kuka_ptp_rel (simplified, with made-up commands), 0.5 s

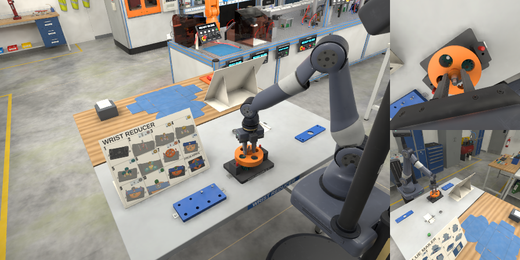R joints -30 28 102 0 51 45, 390 192 97, 0 -1 -100, -26 -97 1, 29. Torso joints 526. Base. Camera -298 797 834, 74 -37 -56, -49 -87 -8

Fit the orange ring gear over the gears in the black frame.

PTP_REL {A1 -0.08, A2 3.01, A3 1.23, A4 -0.02, A5 -4.23, A6 0.11}
GRIP(0.0)
